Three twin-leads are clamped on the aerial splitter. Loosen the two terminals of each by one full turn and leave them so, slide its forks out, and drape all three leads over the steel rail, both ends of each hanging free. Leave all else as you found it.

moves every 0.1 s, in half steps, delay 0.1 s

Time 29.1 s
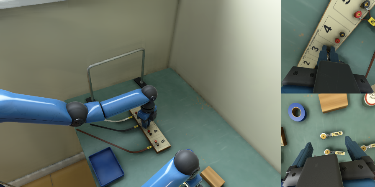C544 R556701334525596516557499418094e482683287 L516715410500600500446500416011e443655377

L502498510500402500510
L501498506500440500509
L499498502500478500500
hold
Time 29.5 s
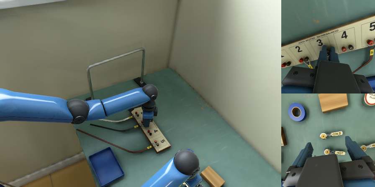C544 R556701334525596516557499418094e482683287 L516715412500600500500500400011e444653378

hold
hold
L500500500500506500500
L498500496500546500500
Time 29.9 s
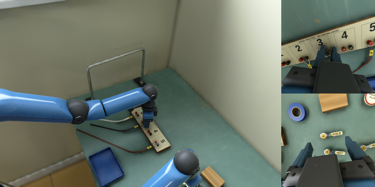C544 R556701334525596516557499418094e482683287 L516715412500600500501500400020e444653378

L498500490500590500500
L496500489500610500500
L493500489500616500500
L492498491500616500500
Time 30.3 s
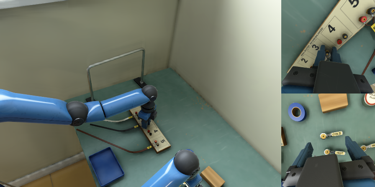C544 R556701334525596516557499418094e482683287 L515715410500600500438500421020e443655377

L489498494500616500500
L488500495500616500500
L488500498500616500500
L489500501500608500500
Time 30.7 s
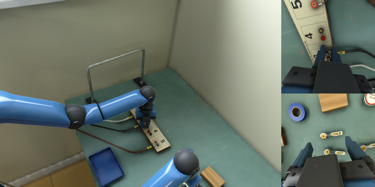C544 R556701334525596516557499418094e482683287 L513715409500600500400500499020e441658376

L490500502500598500480
L493498502500562500500
L497498500500522500500
L500500500
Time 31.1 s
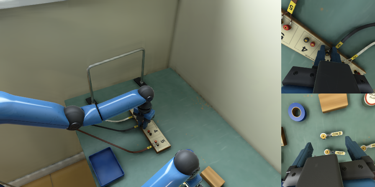C544 R556701334525596516557499418094e482683287 L511715409500600500416500554019e439660375

hold
hold
L500500500500494500500
L504500498500456500500
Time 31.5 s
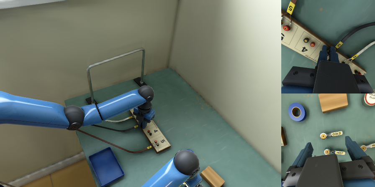C544 R556701334525596516557499418094e482683287 L512715409500600500416500554011e439660375

L508500496500410500500
L511500499500388500500
L512500502500384500500
L510500503500384500500
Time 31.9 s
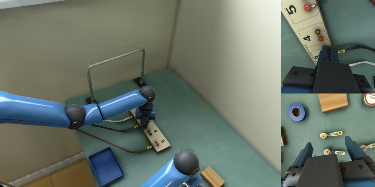C544 R556701334525596516557499418094e482683287 L514715409500600500401500489011e441658375

L509500505500384500500
L506500508500384500500
L505500509500386500500
L502500510502392501500
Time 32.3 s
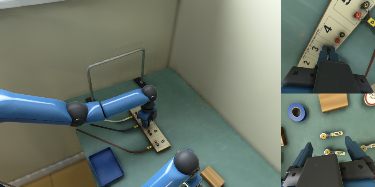C544 R556701334525596516557499418094e482683287 L516715410500600500437500422011e443655377

L500502510502402501510
L498500506500438500509
L497500503500478500500
hold
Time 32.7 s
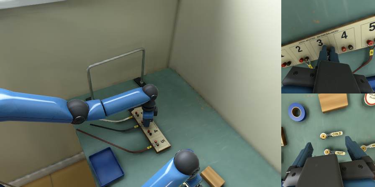C544 R556701334525596516557499418094e482683287 L516715412500600500502500400012e444653378

hold
hold
L501500498500506500500
L499500494500544500500
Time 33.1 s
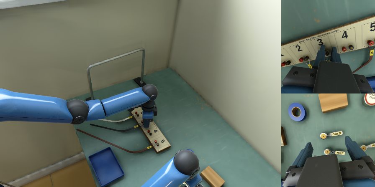C544 R556701334525596516557499418094e482683287 L516715412500600500501500400020e444653378

L498498490500590500500
L495500488500612500500
L493500489500616500500
L492498491500616500500
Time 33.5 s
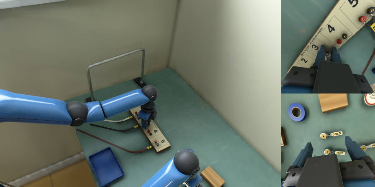C544 R556701334525596516557499418094e482683287 L515715410500600500438500422020e443655377

L489500494500616500500
L488500495500614500500
L488498498500614500500
L489500501500610500500
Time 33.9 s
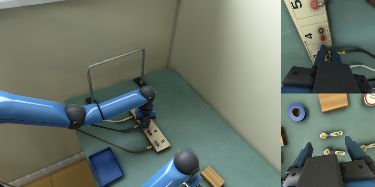C544 R556701334525596516557499418094e482683287 L513715409500600500400500498020e441658375

L489500504500598500480
L495498503500560500500
L497500500500522500500
hold
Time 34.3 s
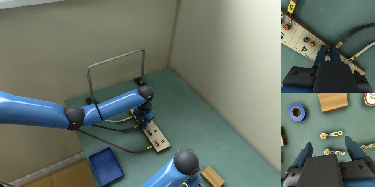C544 R556701334525596516557499418094e482683287 L511715409500600500416500554017e439660375

hold
hold
L500500500500494500500
L504500498500454500500
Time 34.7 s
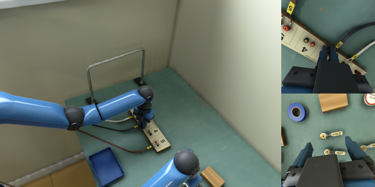C544 R556701334525596516557499418094e482683287 L512715409500600500416500554011e439660375

L508500496500410500500
L511500499500390500500
L510500500500384500500
L510500503500384500500
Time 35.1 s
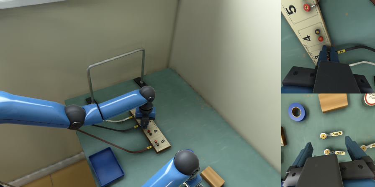C544 R556701334525596516557499418094e482683287 L513715409500600500400500501011e441659375

L509500505500384500500
L506500508500384500500
L505500509500384500500
L502500510500390500500
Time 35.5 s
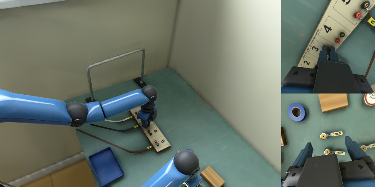C544 R556701334525596516557499418094e482683287 L516715410500600500437500422011e443655376

L500500510500402500510
L498500506500440500509
L499500502500478500500
hold
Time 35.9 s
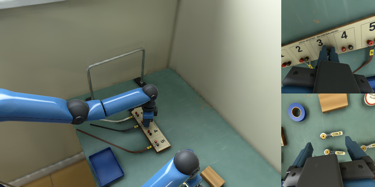C544 R556701334525596516557499418094e482683287 L516715412500600500501500400011e444653378

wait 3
L500500500
hold
hold
L498486496500550500500
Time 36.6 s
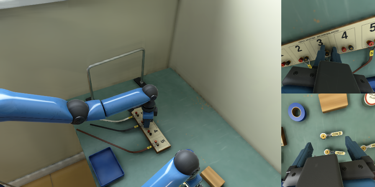C544 R556701334525596516557499418094e482683287 L516715412500600500502500400020e444653378

L496474492500600500500
L490478497500614500500
L481486508500614500500
L477492522500614500500
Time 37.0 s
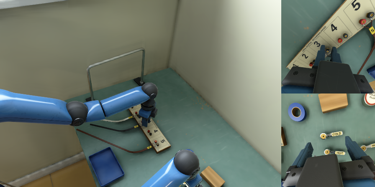C544 R556701334525596516557499418094e482683287 L515711411501600500445500416020e443655377

L481500533500612500500
L489504532500612500500
L497508526500614500500
L504518514502610501500
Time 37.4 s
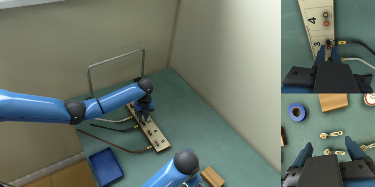C544 R556701334525596516557499418094e482683287 L511711417501600499401500488020e440656380

L509524502502598501480
L507514498500562500500
L501504498
hold
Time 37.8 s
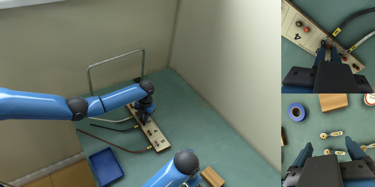C544 R556701334525596516557499418094e482683287 L512715419499600500414500551020e442653381

L498500499
hold
L498500499500494500500
L494500501500456500500
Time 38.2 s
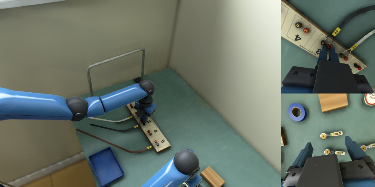C544 R556701334525596516557499418094e482683287 L513715419500600500416500554011e442653381

L490500502500412500500
L487500500500390500500
L486500499500384500500
L488500495500384500500
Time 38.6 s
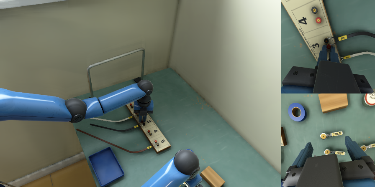C544 R556701334525596516557499418094e482683287 L511715419500600500401500490011e441655381

L489500494500384500500
L491500492500384500500
L492500491500384500500
L496500489500392500500
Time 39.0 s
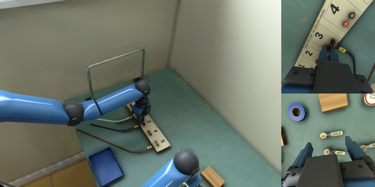C544 R556701334525596516557499418094e482683287 L508715418500600500437500422011e438659380

L498500490500402500510
L499500494500438500509
hold
L500500500
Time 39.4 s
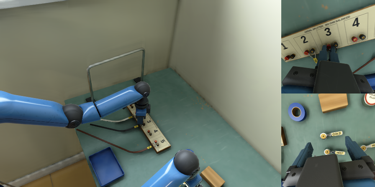C544 R556701334525596516557499418094e482683287 L508715416500600500501500400011e437661378

L500500500500500500500
hold
L500500500500506500500
L500500503500544500500
